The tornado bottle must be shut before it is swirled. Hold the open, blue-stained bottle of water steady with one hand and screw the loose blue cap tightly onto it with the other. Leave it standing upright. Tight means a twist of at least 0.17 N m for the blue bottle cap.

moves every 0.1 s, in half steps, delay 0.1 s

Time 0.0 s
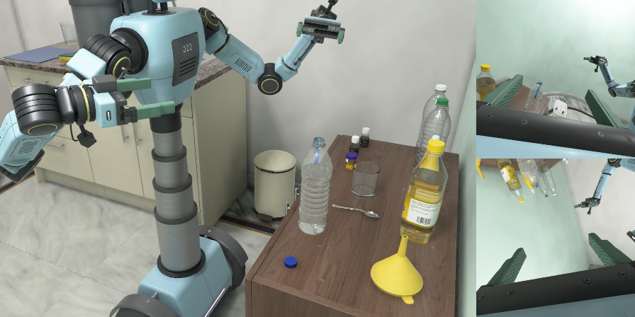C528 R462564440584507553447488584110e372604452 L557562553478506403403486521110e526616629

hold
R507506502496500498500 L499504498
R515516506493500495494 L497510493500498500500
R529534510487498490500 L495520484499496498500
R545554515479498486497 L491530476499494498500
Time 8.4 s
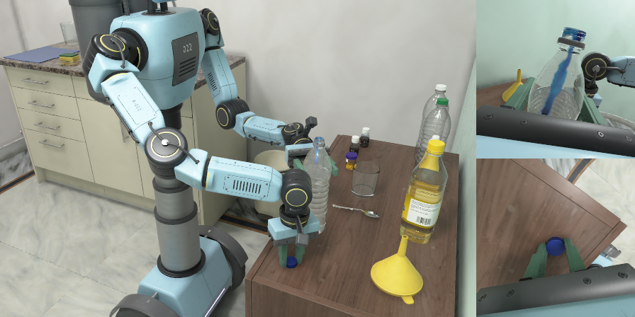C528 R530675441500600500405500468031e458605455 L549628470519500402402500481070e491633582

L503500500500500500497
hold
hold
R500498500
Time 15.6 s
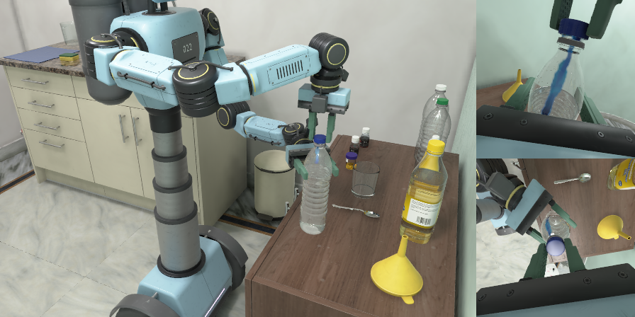C528 R548608477501600500586499449031e477569458 L549628470519500402402500481069e492632582

R498496501500544503500
R498496501500522503500
R498496501500508500500
hold
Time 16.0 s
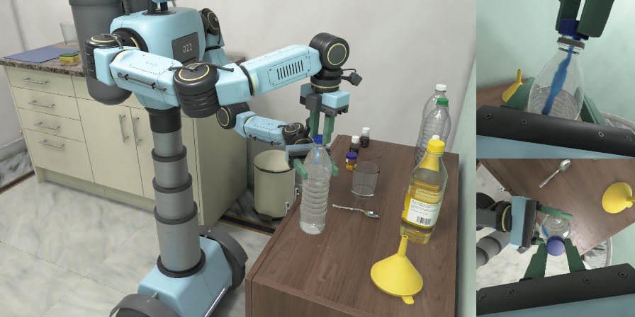C528 R548608477500600500561500420031e478569459 L549628470518500402402500482069e492632582

hold
R500496500501500502511
hold
hold
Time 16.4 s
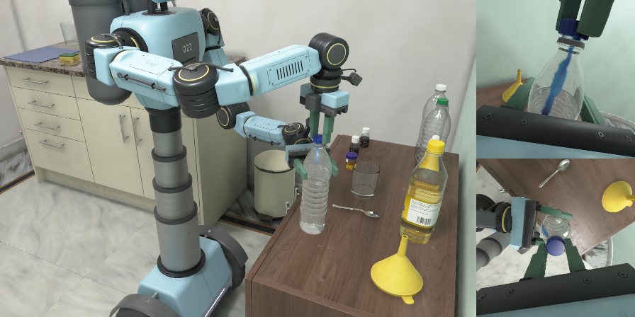C528 R548608477500600500560500420031e477569459 L549628470518500402402500482070e492632582

hold
R500502500500498500500
R500502500500486500500
R500502500500468500500
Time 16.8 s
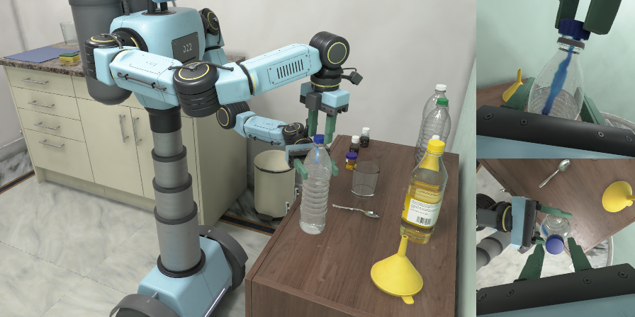C528 R548607477500600500560500420042e478569459 L549628470519500402402500481069e492632582

R500502500500440500500
R500500500502416499500
R500500500502404499500
R500500500502400499500
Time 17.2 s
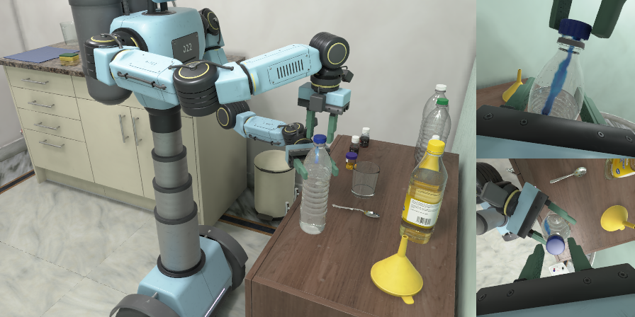C528 R548608477500600500588500452042e477568459 L549628470519500402402500481069e492632582

R501500502502398499500
R500500500502398499500 L500500500500500500500
R500500500502398499500
R500500500502396499500
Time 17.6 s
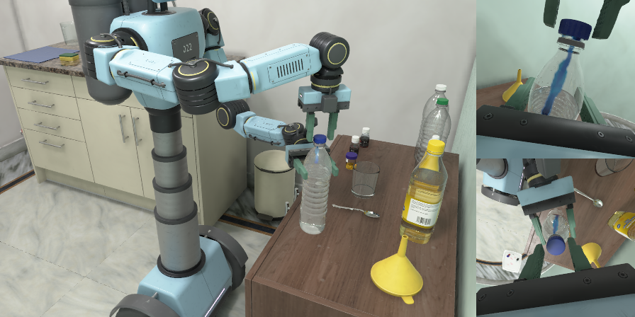C528 R548608477500600500597500526042e477567458 L549628470519500402402500481069e492633582

R501502502502396499500
R501502502502396499500
R500500500502396499500
R500500500500396497500
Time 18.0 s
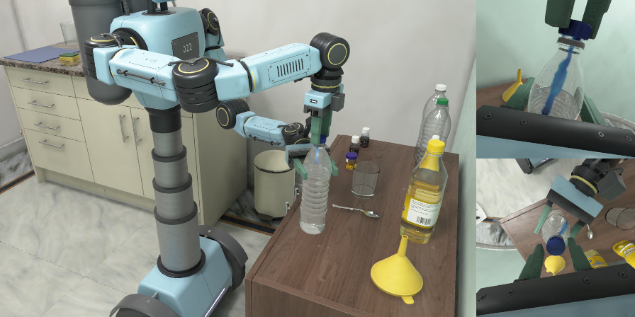C528 R548608477500600500550500587042e477566458 L549628470519500402402500481069e492633582

R502500499500396497500
R502500499502396499500
R500500500502396499500
R500500500502396499500
